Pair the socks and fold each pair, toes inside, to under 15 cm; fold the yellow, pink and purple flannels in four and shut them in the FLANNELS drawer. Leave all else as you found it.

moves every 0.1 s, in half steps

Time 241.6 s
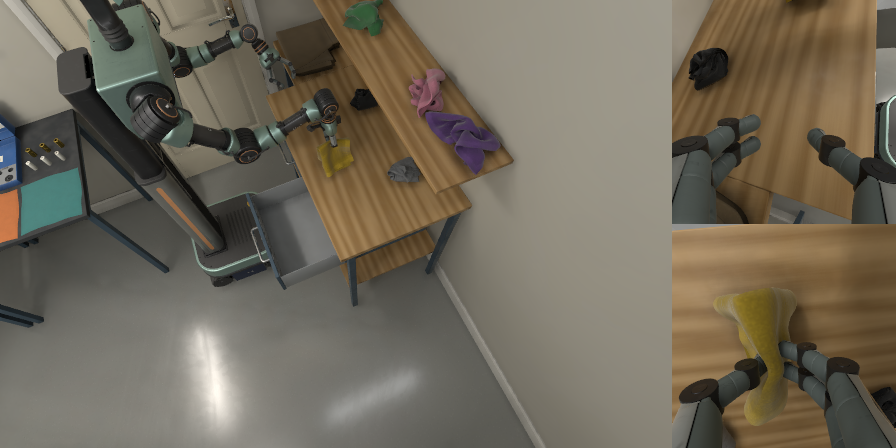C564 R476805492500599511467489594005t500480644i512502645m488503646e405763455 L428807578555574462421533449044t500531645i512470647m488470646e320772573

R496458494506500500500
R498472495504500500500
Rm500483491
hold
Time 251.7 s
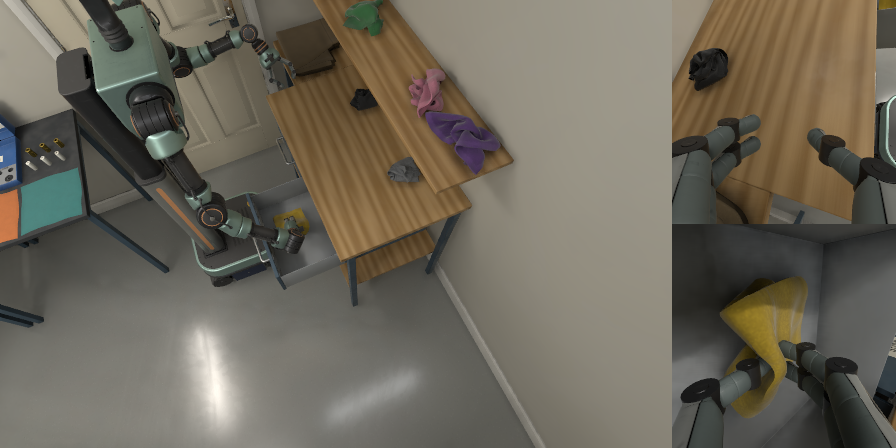C564 R430864430483572567471432567003t500482644i512502646m488503647e382770397 L428807577555574462421533449044t500531645i512470647m488470646e321772573

R492460516501498503500
R494460517
R491464522501500503500
R488470525503500503500
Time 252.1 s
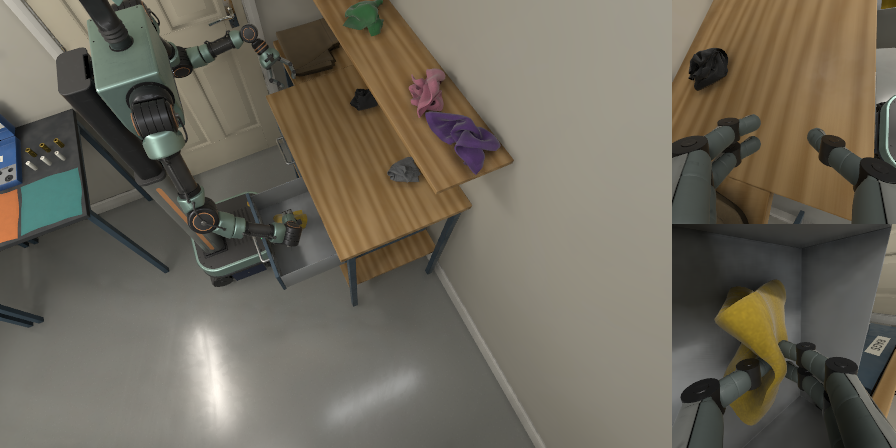C564 R429857434481572567472431566003t500482644i512501646m488503647e376769392 L428807577555574462421533449044t500531645i512470647m488470646e321772573

R487470529503498503500
R487470529503498503500
R487470529503500503500
R486472531505500504500
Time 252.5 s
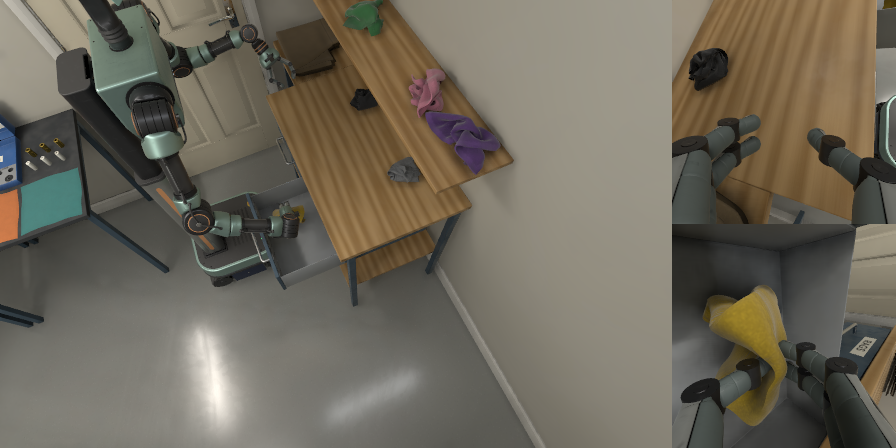C564 R426851441479570568473429565003t500482644i512501646m488503647e372769391 L428807577555574462421533449044t500531645i512470647m488470646e321772573

R485480533503498503500
R487486534501498503500
R486490535
R485490533500500504500
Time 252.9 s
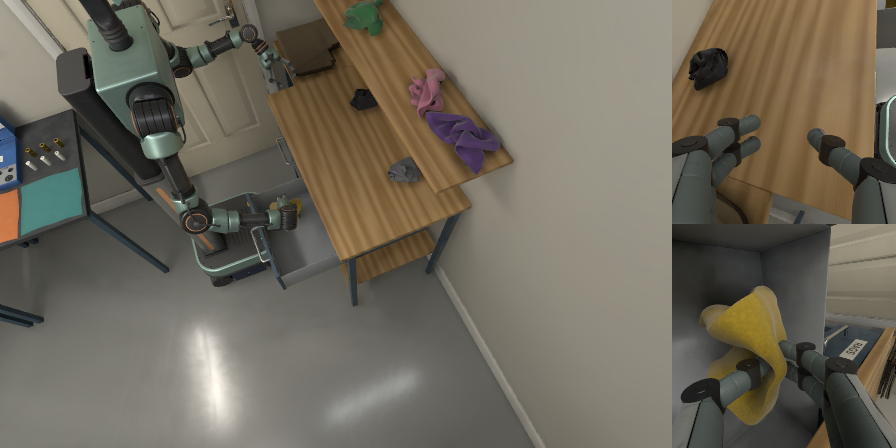C564 R424848448477570568473428564003t500482644i512501646m488503647e369770393 L428807577555574462421533449044t500531645i512470647m488470646e321772573

R490494522
hold
hold
hold
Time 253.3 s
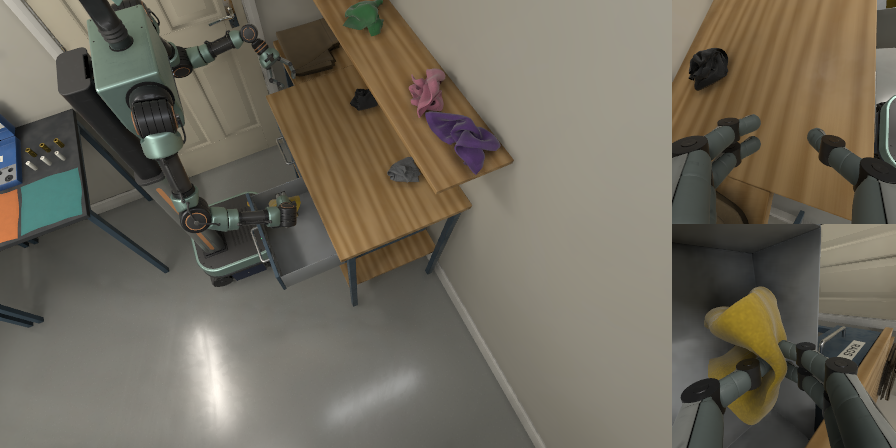C564 R423848450476569568474428564003t500482644i512501646m488503647e368770394 L428807577555574462421533449044t500531645i512470647m488470646e321772573

R498498499
hold
hold
hold
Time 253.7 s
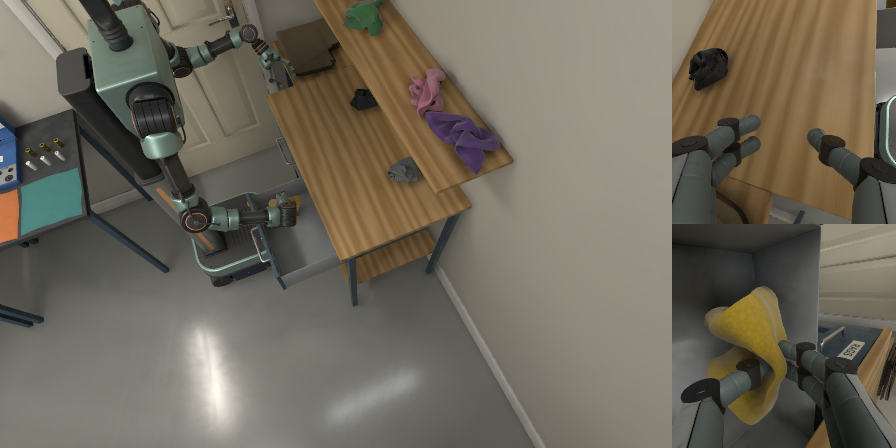C564 R423848450476569568474428564003t500482644i512501646m488503647e368770394 L428807577555574462421533449044t500531645i512470647m488470646e321772573

hold
hold
hold
hold
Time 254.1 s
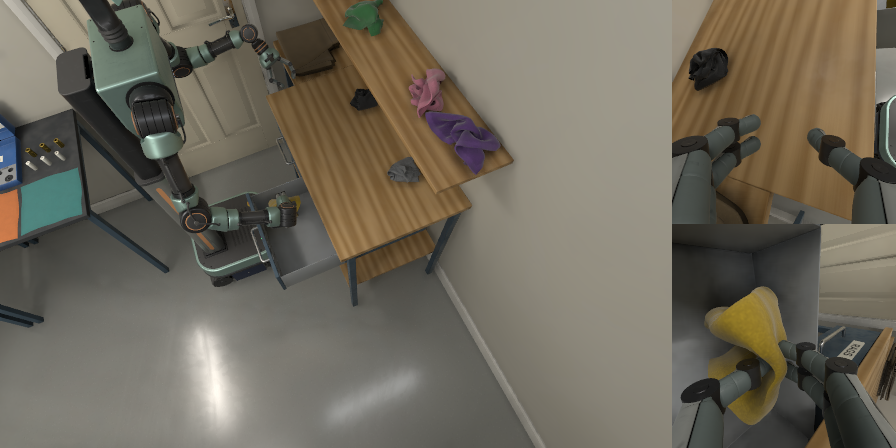C564 R423848450476569568474428564003t500482644i512501646m488503647e368770394 L428807577555574462421533449044t500531645i512470647m488470646e321772573

hold
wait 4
R497508501
R497518501
R497522503
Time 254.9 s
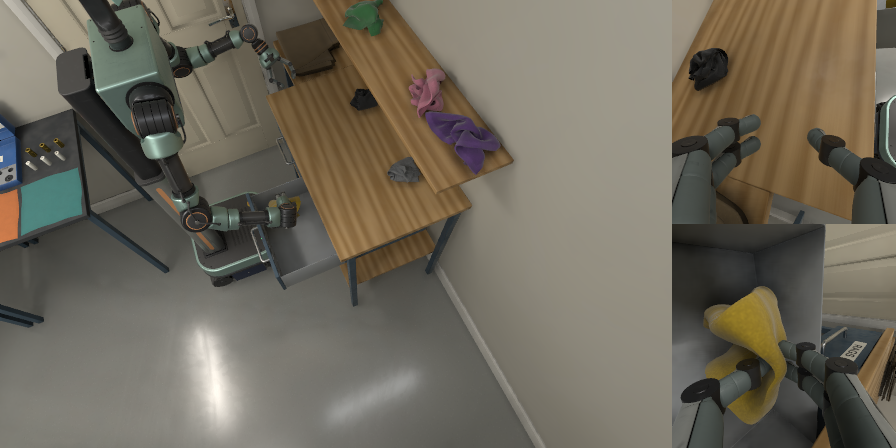C564 R423850450476569568474428564003t500482644i512501646m488503647e368771395 L428807577555574463421533449044t500531645i512470647m488470646e321772573

R497520501
R504514491499500497500
R507510481
R507508475501500498500
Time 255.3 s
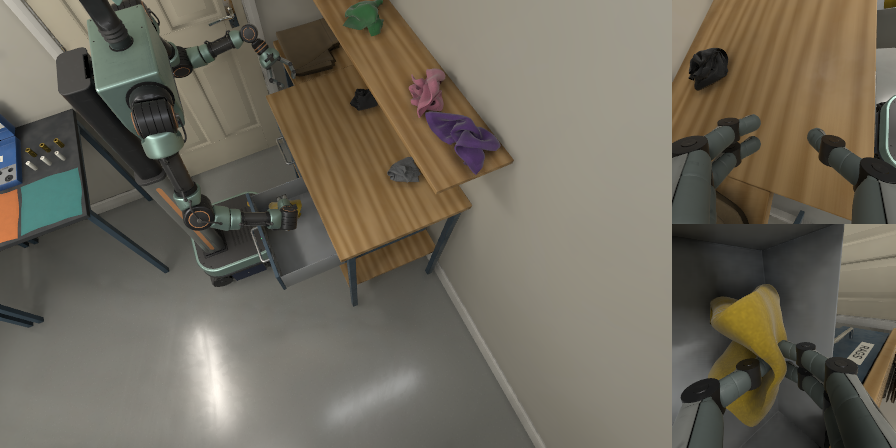C564 R423854448477570568474428565003t500482644i512501646m488503647e370772397 L428807577555574462421533449044t500531645i512470647m488470646e321772573

R508508473501502496500
R507508475
R507506477
R509506478501500498500
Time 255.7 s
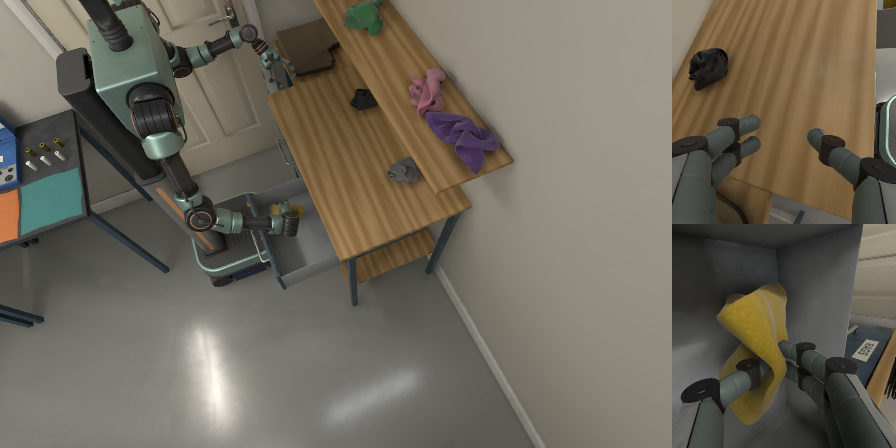C564 R425856443479570569473428564003t500482644i512501646m488503647e372771395 L428807577555574463421533449044t500531645i512470647m488470646e321772573

R507508475501502496500
R507510477501502496500
R507510477500502496500
R506510479500502496500
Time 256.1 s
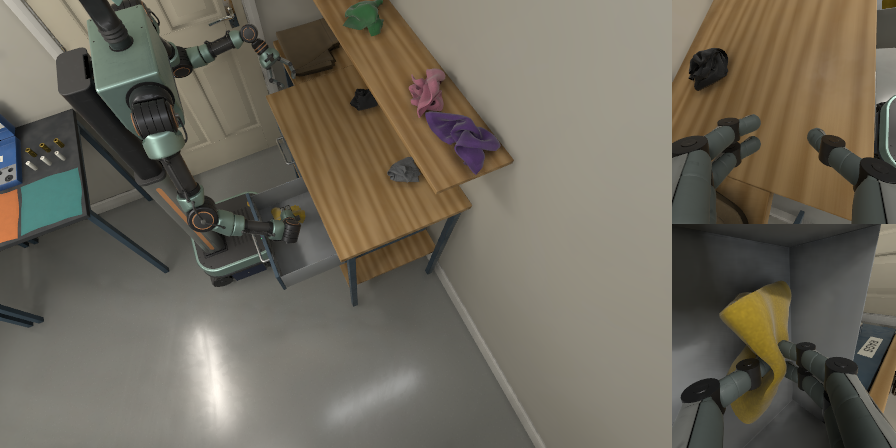C564 R427858438481570569472429564003t500482644i512501646m488503647e374770394 L428807577555574463421533449044t500531645i512470647m488470646e321772573

R507512477500502496500
R507512477500502496500
R507512477500502496500
R506514479500502496500
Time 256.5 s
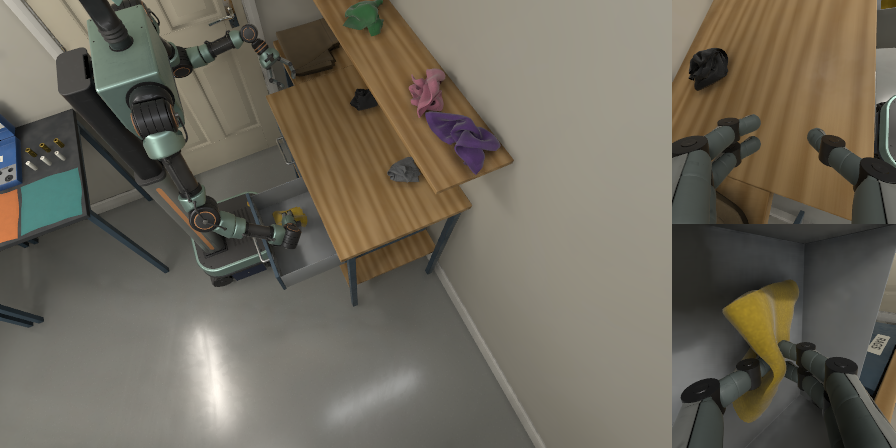C564 R429861434484570569471430565003t500482644i512501646m488503647e376769394 L428807577555574463421533449044t500531645i512470647m488470646e321772573

R506514479500502494500
R506512479
R506512479498500495500
R506514479496502494500
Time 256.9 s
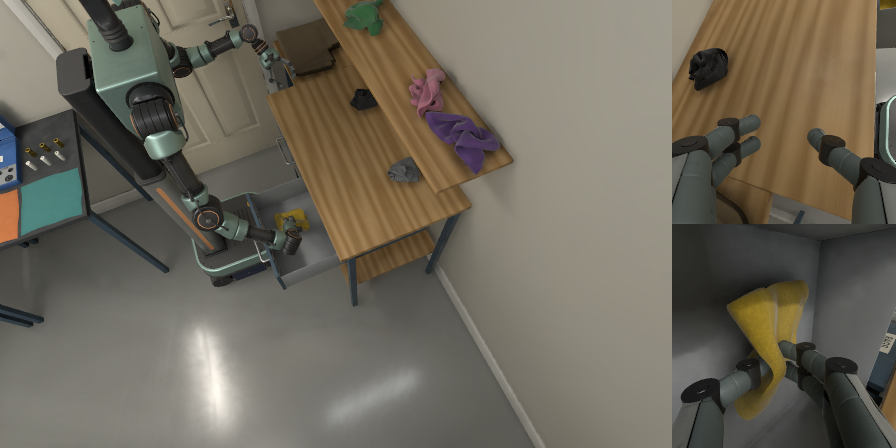C564 R431864429487571569469431565003t500482644i512501646m488503647e379769395 L428807577555574463421533449044t500531645i512470647m488470646e321772573

R507516477496502494500
R507514477498502495500
R508512479498502495500
R506512483
